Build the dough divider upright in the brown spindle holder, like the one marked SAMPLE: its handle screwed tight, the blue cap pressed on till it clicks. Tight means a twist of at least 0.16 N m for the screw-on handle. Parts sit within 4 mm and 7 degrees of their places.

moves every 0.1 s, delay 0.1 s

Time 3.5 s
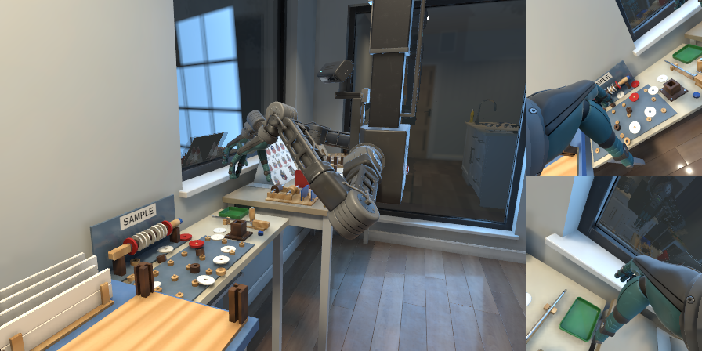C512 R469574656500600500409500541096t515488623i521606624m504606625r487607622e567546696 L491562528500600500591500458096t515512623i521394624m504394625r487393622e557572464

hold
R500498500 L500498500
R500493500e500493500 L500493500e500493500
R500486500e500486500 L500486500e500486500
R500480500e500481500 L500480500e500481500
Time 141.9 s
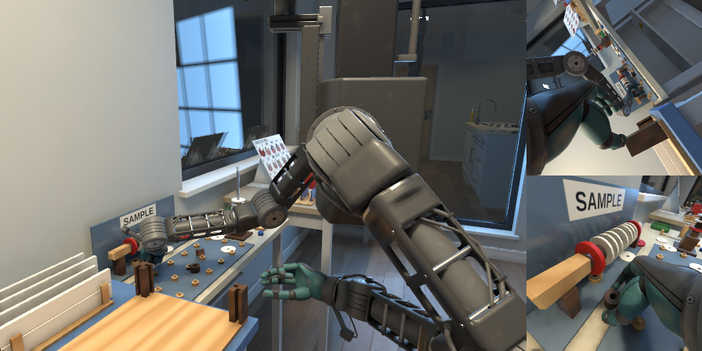C512 R403636518459591507517500599031t515515625i515579626m506544574r490540566e505586518 L504607438400503494506499400045t515483624i524423626m507423625r490460566e570573333

Rt500505500i500494500
Rt500505500i500494500
Rt500504500i500493500
Rt500505500i500493500
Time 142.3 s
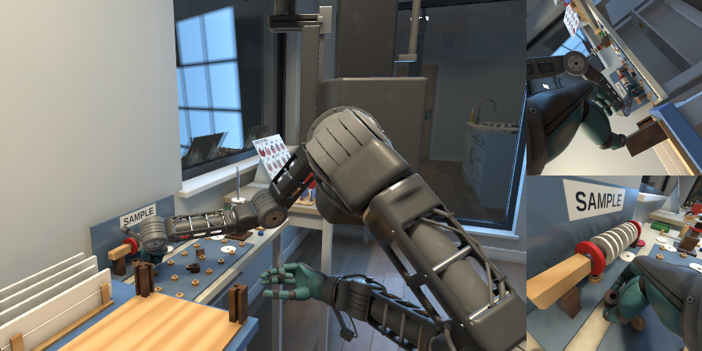C512 R403636518459591507517500599022t515520625i515571626m507544574r490540566e505586518 L504607438400503494506499400045t515483624i524423626m507423625r490460566e570573333

Rt500505500i500493500
Rt500502499i500497499
Rt501507498i501491497m500500499r500501499
R500499500t501513497i502486496m500500497r500500497
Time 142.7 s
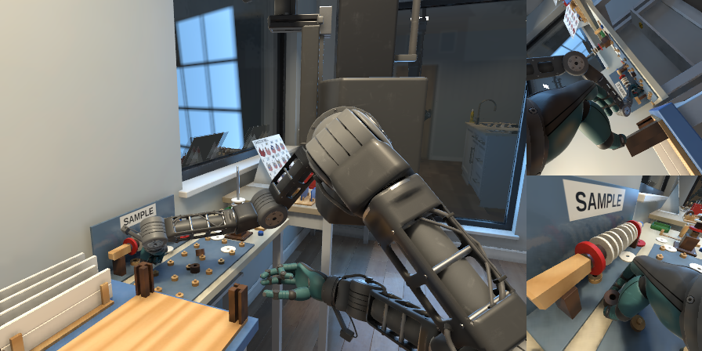C512 R403636518459591507517500599017t515523625i515566626m507544574r490540566e505586518 L504607438400503494506499400045t515483624i524423626m507423625r490460566e570573333

R500492500t501517496i502484495
R500483500m500500497r500500497
R502470502t501518496m500500497r500500497e500498511
R505461507500499500500m500500497e503498517
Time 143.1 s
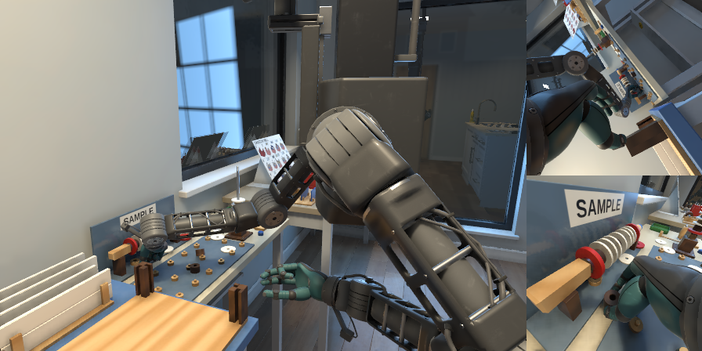C512 R404633518458591507517500599016t515523624i515564625m507544571r490540562e505586519 L504607438400503494506499400045t515483624i524423626m507423625r490460566e570573333

R513459517500494500500m500500497r500500497e514500529
R521463526500489500500
R527467533500486500500t501517496m500500497r500501497
R527469534500486500500
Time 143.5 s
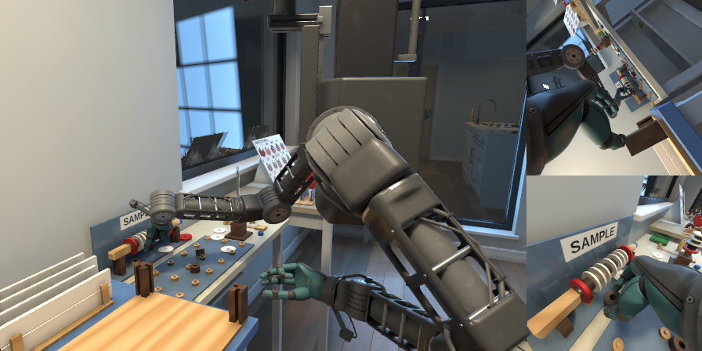C512 R409616524458590504509500600015t515524624i515565625m507544568r490540559e512586531 L504607438400503494506499400045t515483624i524423626m507423625r490460566e570573333

R527470534500487500500m500500497
R527470534500487499500m500500497r500501499e534487544
R527470534500487499500e535482543
R527470535500487500500e537479540
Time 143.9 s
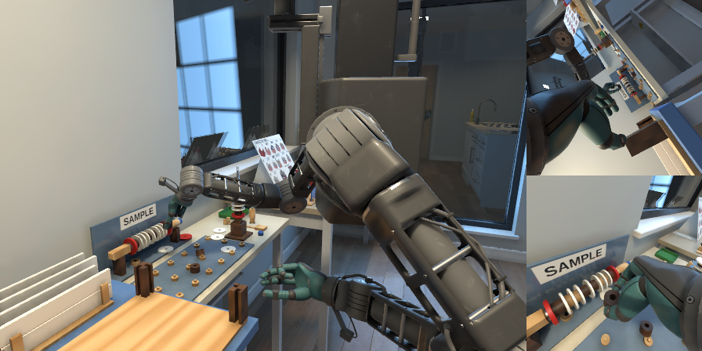C512 R421603539458591495488500599015t515524624i515565625m507544564r490541557e527583549 L504607438400503494506499400045t515483624i524423626m507423625r490460566e570573333

R527470534499487500500m500501499r500501499e539475538
R527470534500486500500
R527469534500486500500
R527469534500487499500
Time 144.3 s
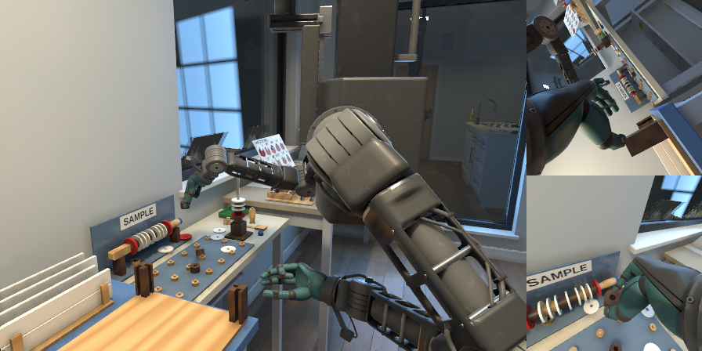C512 R434590553459590487469500595016t515524624i515565625m507545562r490543556e544572565 L504607438400503494506499400045t515483624i524423626m507423625r490460566e570573333

R527469533500487499500
R526469533500487500500e540481509
R526470533500486500500e535496498
R527471535500486500500e529504492
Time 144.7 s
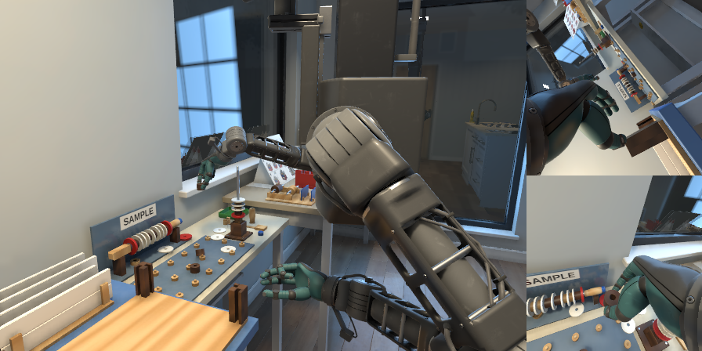C512 R446576567463591479450500587016t515524624i515565625m507545562r490543556e562559573 L504607438400503494506499400045t515483624i524423626m507423625r490460566e570573333

R528473537500485500500e523506491
R529475538500485500500e517506492
R530479539500486500500e513505493
R531484539500487500500
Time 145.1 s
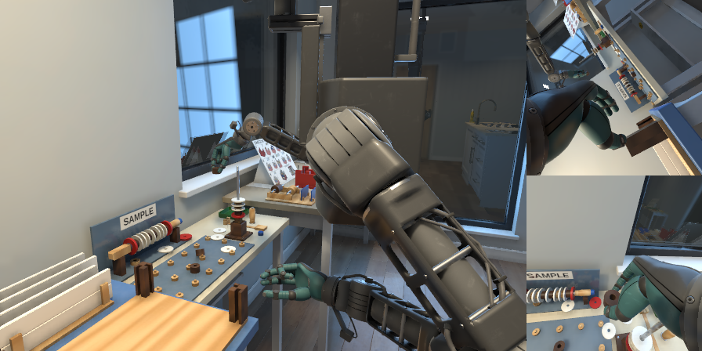C512 R459565582469591471432500574016t515524624i515565625m507545562r490543556e572561570 L504607438400503494506499400045t515483624i524423626m507423625r490460566e570573333

R532492540500487499500
R532498540500487500500
R530502536500486500500
R525503528500484500500
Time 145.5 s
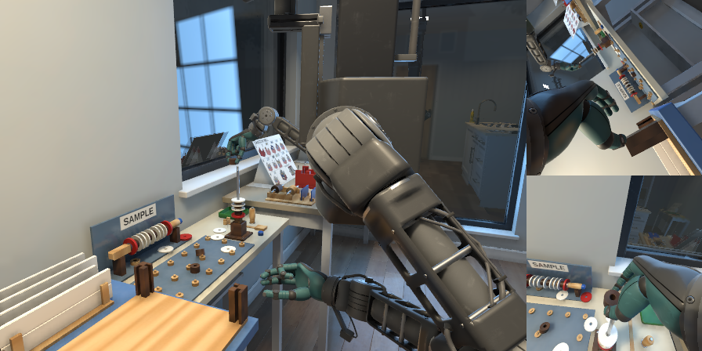C512 R473561598475590466419500559016t515524624i515565625m507545562r490543556e576563567 L504607438400503494506499400045t515483624i524423626m507423625r490460566e570573333

R513499512501487499500
R502495497501491499500
R499496493
hold
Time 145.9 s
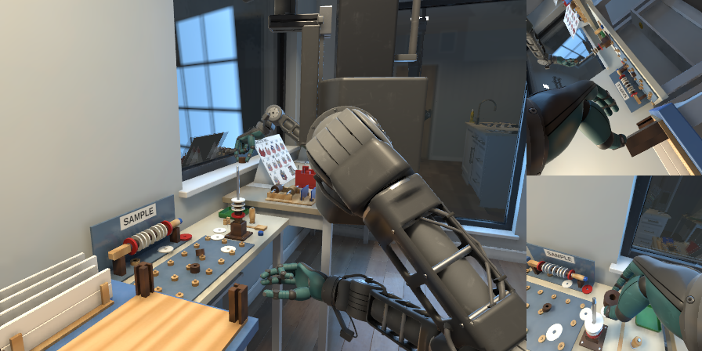C512 R480560604482591462410500543016t515524624i515565625m507545562r490543556e575562569 L504607438400503494506499400045t515483624i524423626m507423625r490460566e570573333

R500501499500500500500
hold
R499500499
R495501492
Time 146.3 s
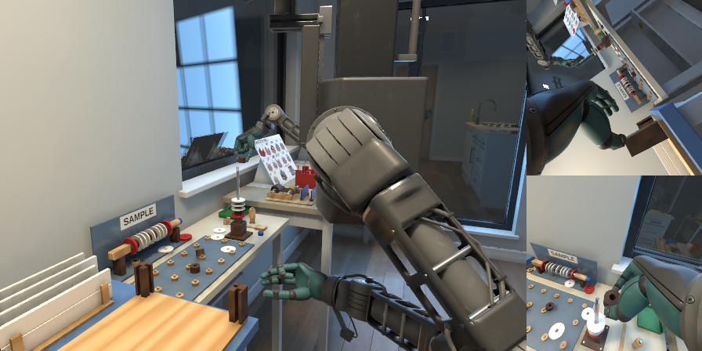C512 R480560603482591462409500542016t515524624i515565625m507545562r490543556e575562569 L504607438400503494506499400045t515483624i524423626m507423625r490460566e570573333

R491502484500500499500
R491503483
R493504487
R496507493
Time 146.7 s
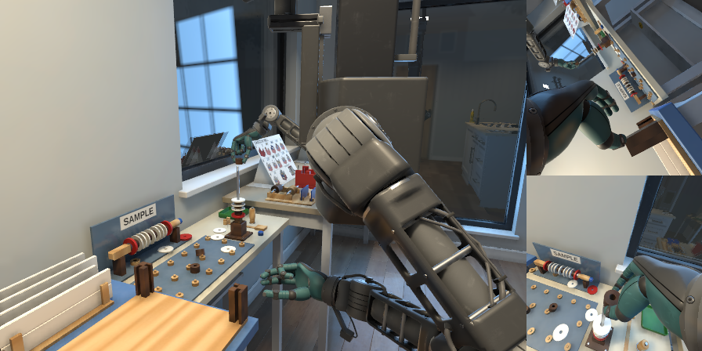C512 R477561598483591462409501542016t515524624i515565625m507545562r490543556e575562568 L504607438400503494506499400045t515483624i524423626m507423625r490460566e570573333

R499510498e504501498
R500513500
R500517500
R500527500
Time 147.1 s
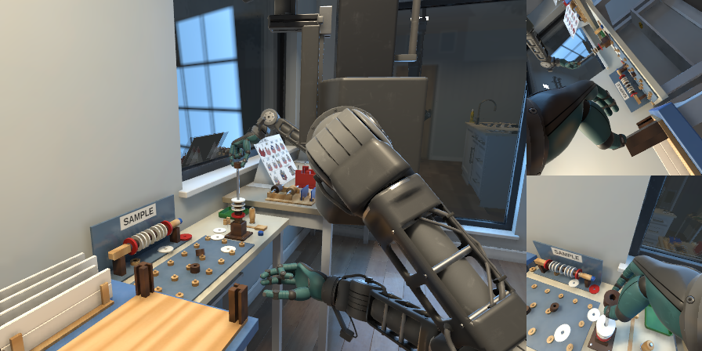C512 R476565596483591462409501542016t515524624i515565625m507545562r490543556e576563567 L504607438400503494506499400045t515483624i524423626m507423625r490460566e570573333

R500537500
R500542500
R500543500
R500541500
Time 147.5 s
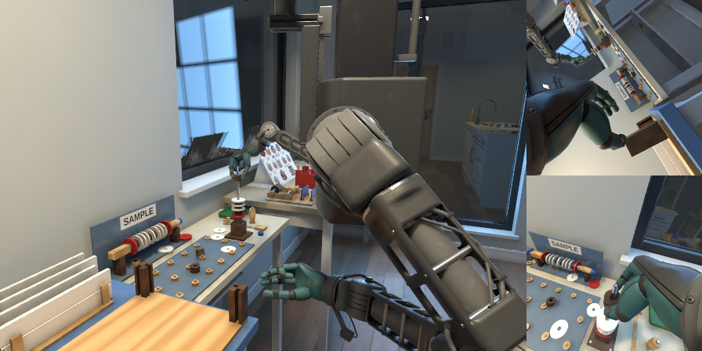C512 R476580596483591462409501542016t515524624i515565625m507545562r490543556e578568562 L504607438400503494506499400045t515483624i524423626m507423625r490460566e570573333

R500536500501500500500
R500526500
R500515500
R500506501
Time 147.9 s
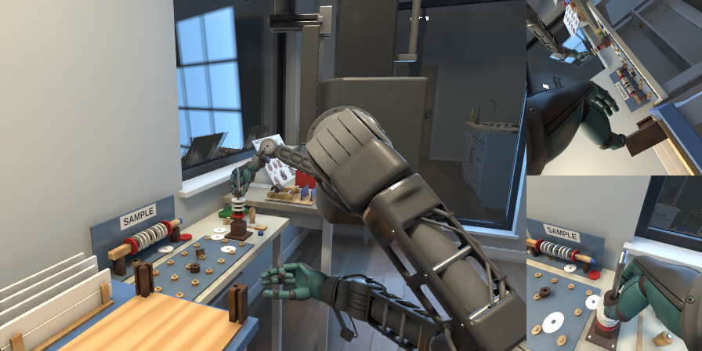C512 R476595596483591462409501542016t515524624i515565625m507545562r490543556e579573558 L504607438400503494506499400045t515483624i524423626m507423625r490460566e570573333

hold
R500500500
hold
Rt501513497i502488497
Rt500504499i501496499
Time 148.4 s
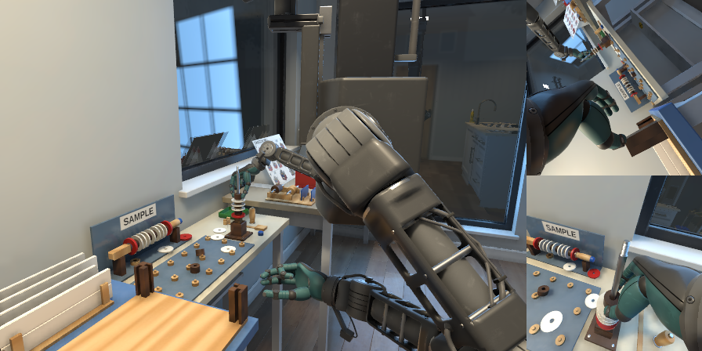C512 R476596596483591462409500542016t515524624i515565625m507545562r490543556e579573557 L504607438400503494506499400045t515483624i524423626m507423625r490460566e570573333

Rt500499500i500501500
Rt500497500i500503500
R501499501t500495500i500505500
R503491507t500485500i500517500m500499505r500498504
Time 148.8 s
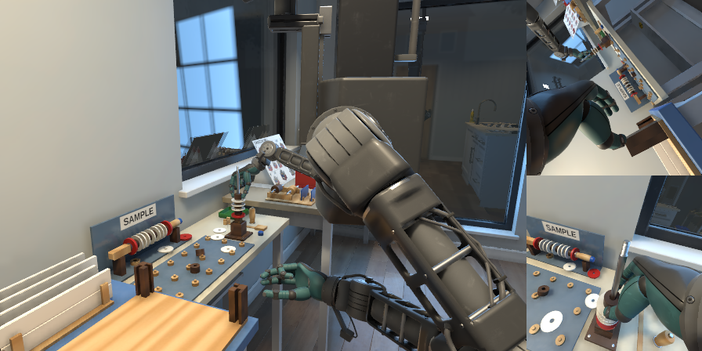C512 R476596596483591462409500542019t515522624i515567626m507545562r490543556e579573557 L504607438400503494506499400045t515483624i524423626m507423625r490460566e570573333

R505482513t500490500i500514500m500498507r500497506
R507471512t500495500m499499508r500498508e500488511
R507463505499500500500m499500506
R503460488498500500500m500500505r500500504
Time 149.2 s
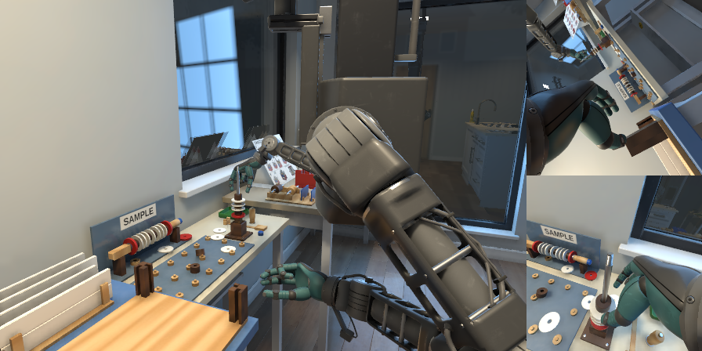C512 R478589600483591462409500542036t515511624i515582626m507543569r490540562e579570560 L504607438400503494506499400045t515483624i524423626m507423625r490460566e570573333

R496461471498500501500m500500503
R493463461498500501500
R493469458497500501500r500500501
R491487454496499502500
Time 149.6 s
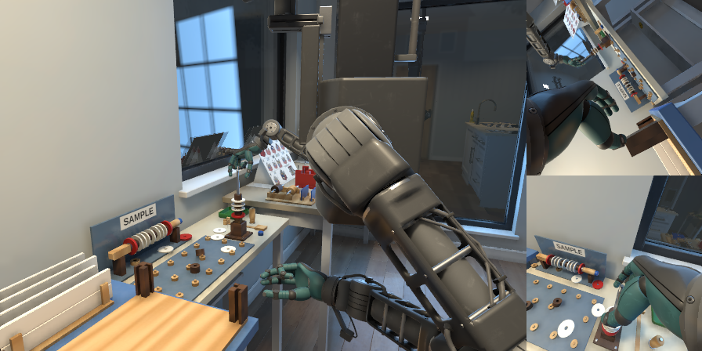C512 R478572591482590461410501543036t515512625i515582626m506543573r490540565e580568562 L504607438400503494506499400045t515483624i524423626m507423625r490460566e570573333

R491513455496499501500e508510488
R494534466496499501500e512513482
R497547480497500502500
R498554487498500502500
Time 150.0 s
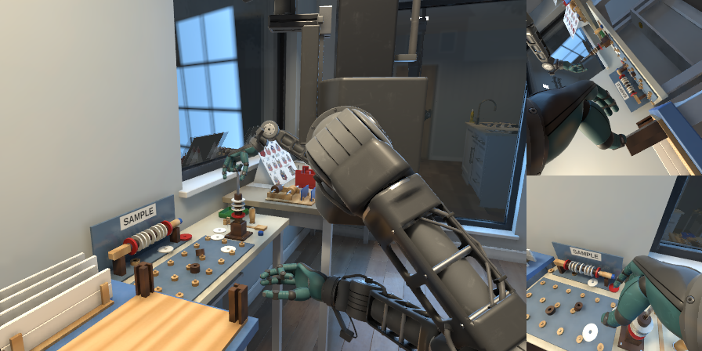C512 R474575573481587456409501542036t515512625i515582626m506543574r490540566e582572557 L504607438400503494506499400045t515483624i524423626m507423625r490460566e570573333

R498556490498500501500
R498556492498500501500
R499555493498500501500
R499555492
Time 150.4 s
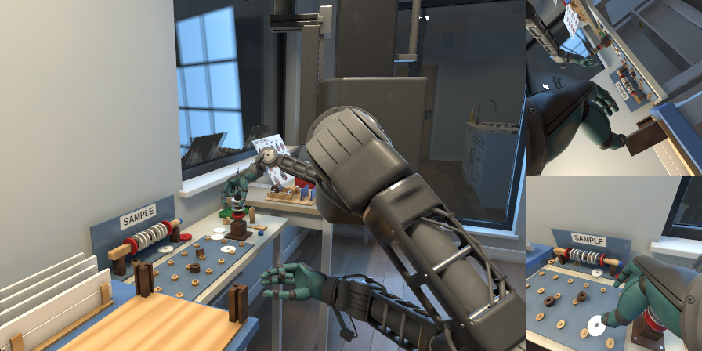C512 R472599568479586453409500542036t515512625i515582626m506543574r490540566e585579547 L504607438400503494506499400045t515483624i524423626m507423625r490460566e570573333

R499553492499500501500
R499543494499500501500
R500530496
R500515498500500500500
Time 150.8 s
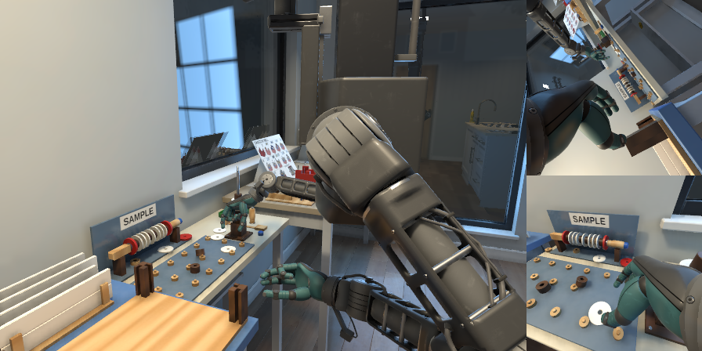C512 R472620565478584451409500541036t515512625i515582626m506543574r490540566e586583540 L504607438400503494506499400045t515483624i524423626m507423625r490460566e570573333

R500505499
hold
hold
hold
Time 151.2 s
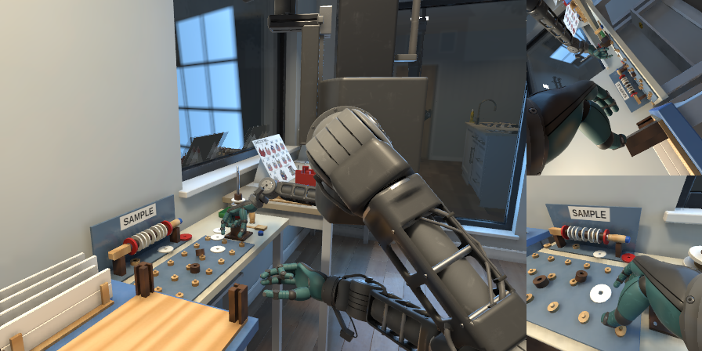C512 R472624564478584451409500541036t515512625i515582626m506543574r490540566e585584539 L504607438400503494506499400045t515483624i524423626m507423625r490460566e570573333

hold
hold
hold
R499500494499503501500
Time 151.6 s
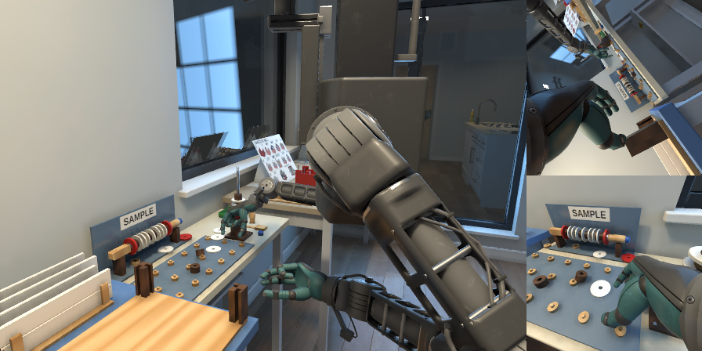C512 R472624564478584451409500541036t515512625i515582626m506543574r490540566e585584539 L504607438400503494506499400045t515483624i524423626m507423625r490460566e570573333

R497501488497505501500
R492502486496508502500
R487502491496511503500
R484502501495512503500
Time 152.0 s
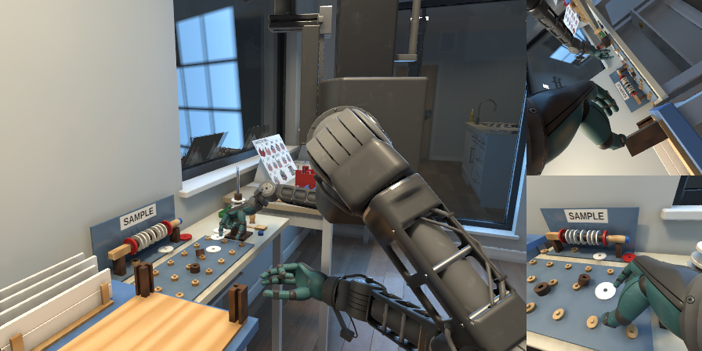C512 R469625560471581450413500550036t515512625i515582626m506543574r490540566e586586535 L504607438400503494506499400045t515483624i524423626m507423625r490460566e570573333

R483502510495511503500
R485501513497509502500
R489501512498507501500
R494501507
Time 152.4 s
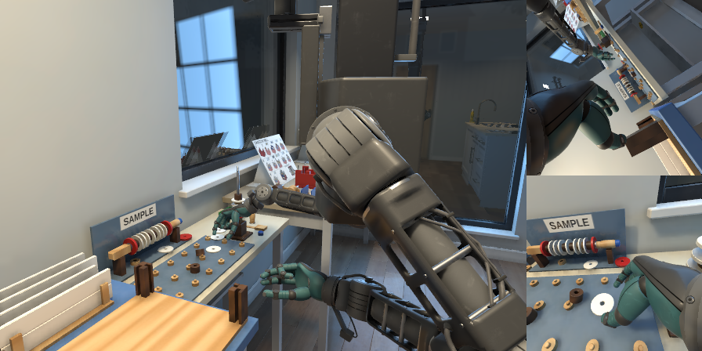C512 R462625564461577450422500562036t515512625i515582626m506543574r490540566e581590531 L504607438400503494506499400045t515483624i524423626m507423625r490460566e570573333

R498501502
hold
hold
R494506492
R489513485
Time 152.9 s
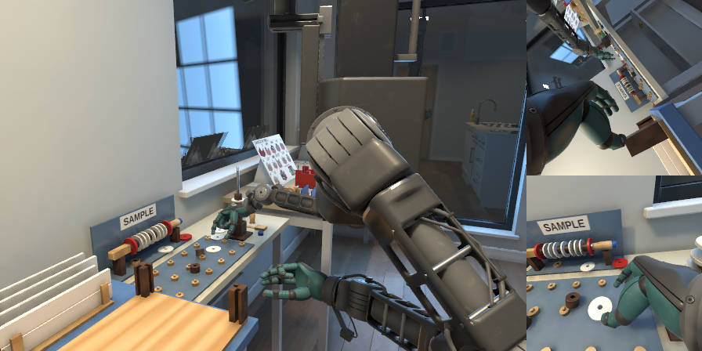C512 R461625565459577450423500564036t515512625i515582626m506543574r490540566e579591531 L504607438400503494506499400045t515483624i524423626m507423625r490460566e570573333

R488517483
R490518487
R495515494
R499512498
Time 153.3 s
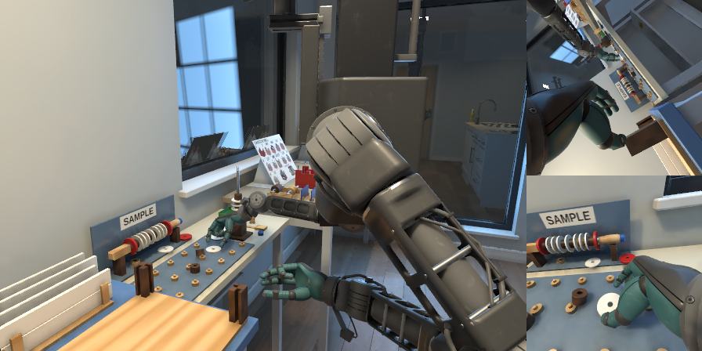C512 R456632559459577450423500563036t515512625i515582626m506543574r490540566e576593528 L504607438400503494506499400045t515483624i524423626m507423625r490460566e570573333

hold
R500502500
hold
hold
Rt500504500i500495500
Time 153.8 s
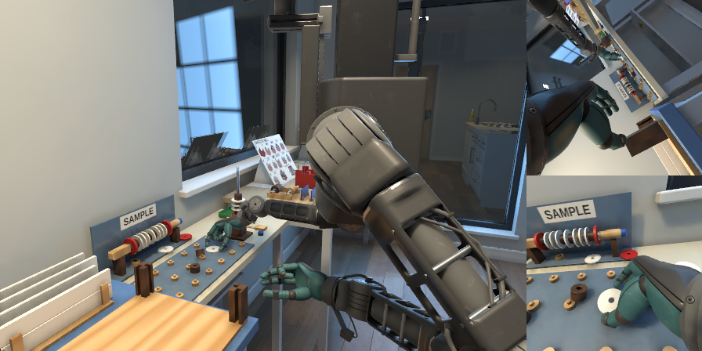C512 R456635558459577450423500563036t515512625i515582626m506543574r490540566e575593527 L504607438400503494506499400045t515483624i524423626m507423625r490460566e570573333

hold
Rt500505500i500495500
Rt500499500i500499500
Rt500507499i500492499m500500499r500500499
Rm500500498r500501498
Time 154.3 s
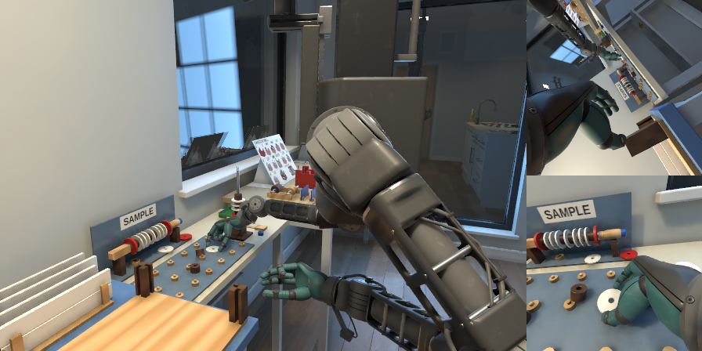C512 R456635558459577450423500563032t515514625i515578626m506543574r490540566e575593527 L504607438400503494506499400045t515483624i524423626m507423625r490460566e570573333

Rt500508499i501492499m500500497r500500497
Rt500508499i501492499m500500497r500500497
Rt500508499i501492499m500500497r500500497
Rt500509499i501491499r500501498
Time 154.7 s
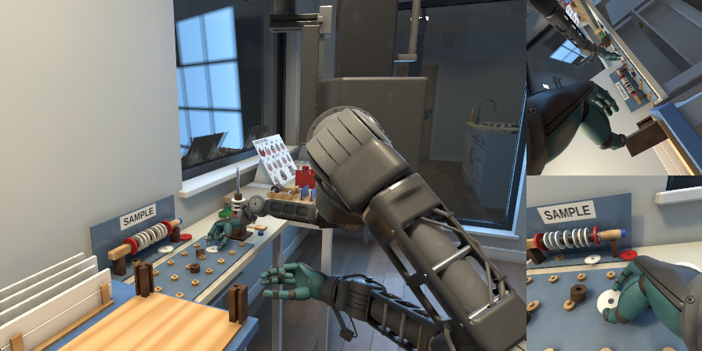C512 R456635558459577450423500564023t516519624i516572625m506543570r490540562e575593527 L504607438400503494506499400045t515483624i524423626m507423625r490460566e570573333

Rt500510498i501490498m500500498r500501498
Rt500511498i501489498m500501498r500501498
Rt500512498i501488497m500501498
Rt500514498i501487497m500500498r500501498
Rt500515497i501486496m500500498
Rt500516497i501484496
hold
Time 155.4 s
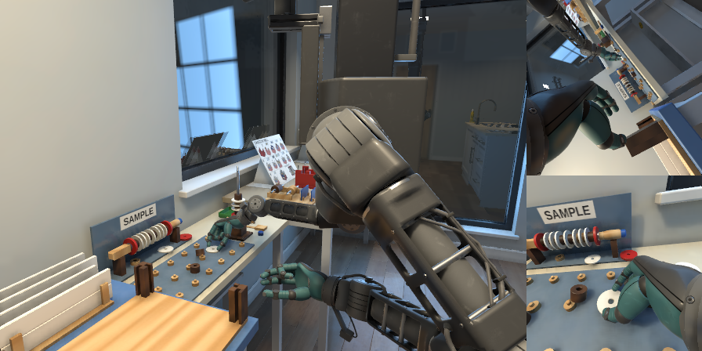C512 R456635558459577450423500563023t516520624i515572625m506544566r490542558e575593527 L504607438400503494506499400045t515483624i524423626m507423625r490460566e570573333

Rt500518496i502482496m500500499r500500499
Rt500520495i502481495m500501498r500500498
R501500500
R501494499
R500484500t501517496i502483496m500500499r500501499
R500468501t501510498i502490498
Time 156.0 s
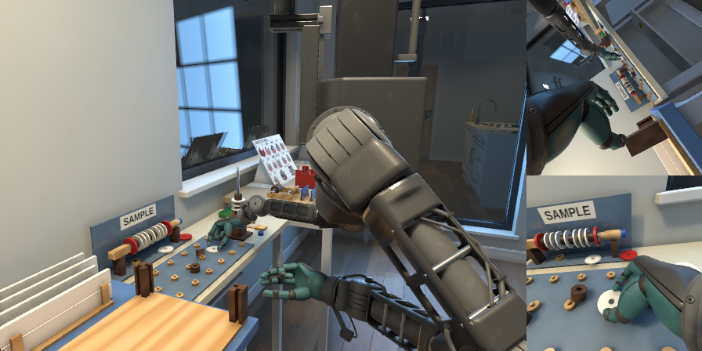C512 R456634558459577450423500563024t515520624i515572625m506545564r490542557e575593527 L504607438400503494506499400045t515483624i524423626m507423625r490460566e570573333

R501455503t501508499i501492499m500500499
R502448505500499501500
R503446508500497500500t501510498i501490498
R504446509499496500500t501513498i502488497
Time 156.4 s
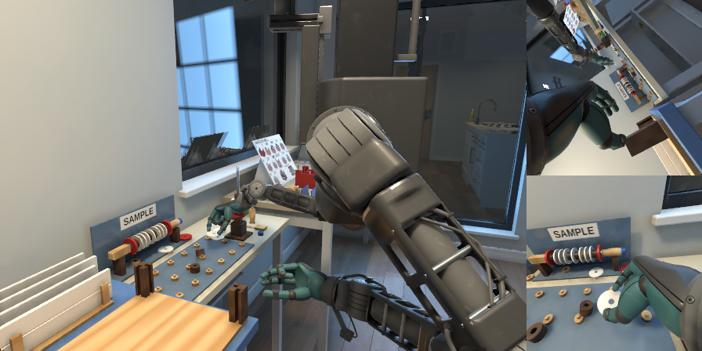C512 R456616560459577451423500563024t515519624i515572625m506545563r490543556e577592531 L504607438400503494506499400045t515483624i524423626m507423625r490460566e570573333

R504446510500497500500t501515497i502486496
R505446510500497500500t501513497i501488497
R505446510500497500500t501511498i501490498
R504446511499496500500t501508499i501492499
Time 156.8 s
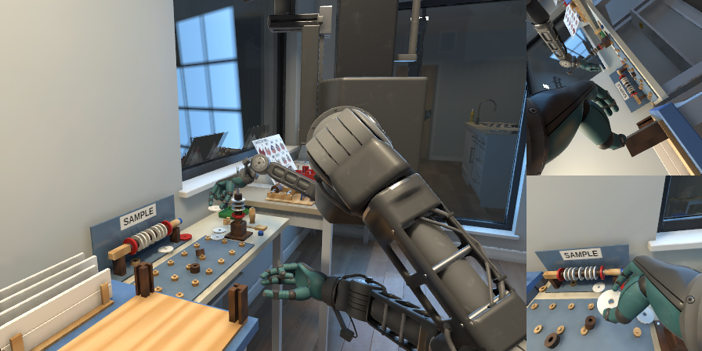C512 R459593564462577449420500560024t515519624i516572625m506545563r490543556e576587541 L504607438400503494506499400045t515483624i524423626m507423625r490460566e570573333

R505447512499496500500
R506448514500497500500
R508450517500497500500
R511454525500496500500
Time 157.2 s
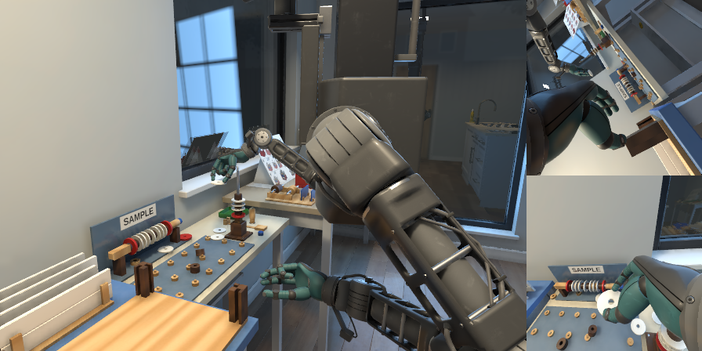C512 R461570569464577447417500556024t515519624i516572625m506545563r490543556e571581553 L504607438400503494506499400045t515483624i524423626m507423625r490460566e570573333

R515462533500495500500
R519476541500495500500
R522491546500496500500
R523504547500496500500
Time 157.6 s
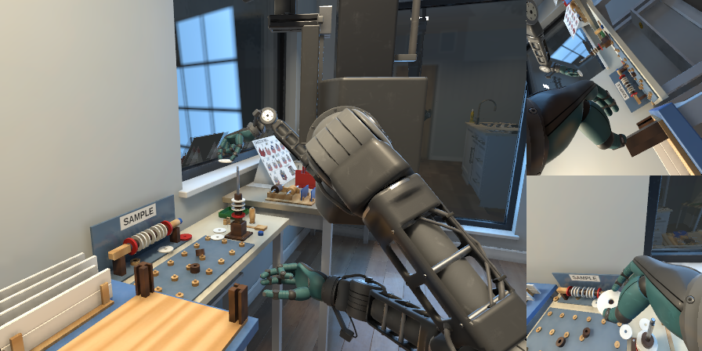C512 R468554582468577444413500550024t515519624i516572625m506545563r490543556e567573562 L504607438400503494506499400045t515483624i524423626m507423625r490460566e570573333

R522513547500497500500t501511498i501490498
R522517547500497500500t501513497i501488497
R521517542500496500500t501515497i501486496
R512510525500496500500t501517497i501484496
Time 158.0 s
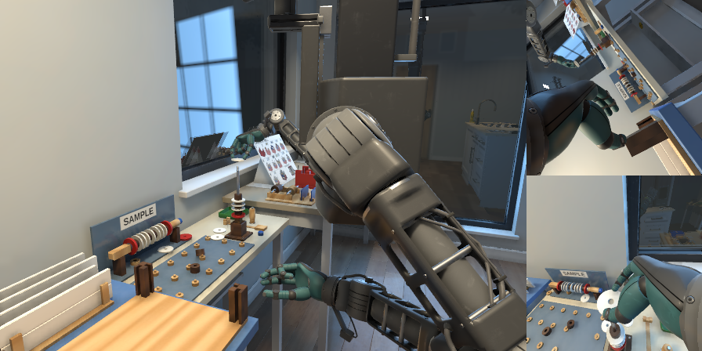C512 R479558602470576442411500545024t515519624i516572625m506545563r490543556e567570565 L504607438400503494506499400045t515483624i524423626m507423625r490460566e570573333

R503502507t502519496i502482495
R500499498501499499500t502521495i502481495
R500500498t501514497i501487497
Rt501508499i501493499
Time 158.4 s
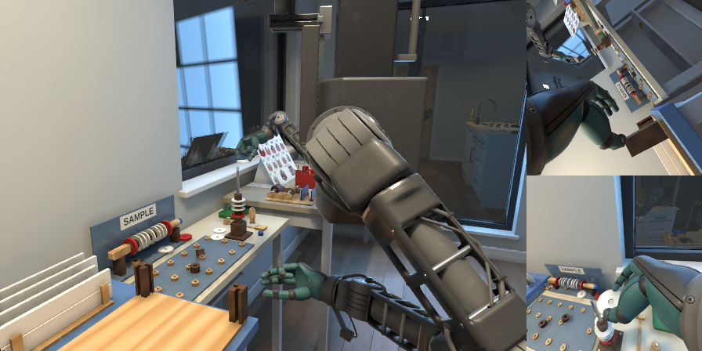C512 R482561608473576441409500542024t515519624i515572625m506545563r490543556e566568567 L504607438400503494506499400045t515483624i524423626m507423625r490460566e570573333

hold
R499500498
R496500490501500500500
R492501482502500499500
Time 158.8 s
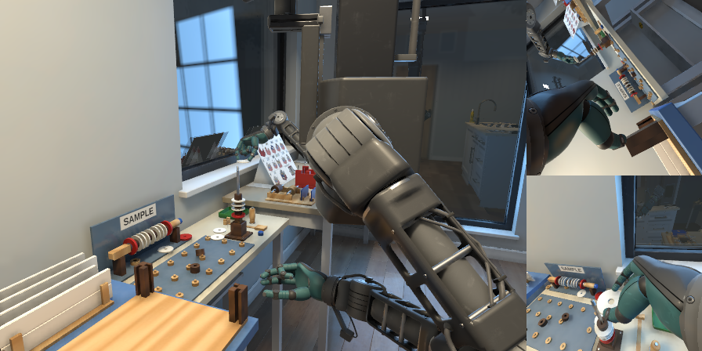C512 R482561608473577442409500542024t515520624i516572625m506545563r490543556e566568567 L504607438400503494506499400045t515483624i524423626m507423625r490460566e570573333

R489501477502500499500
R489501477502500499500
R493503484
R497506492501500500500
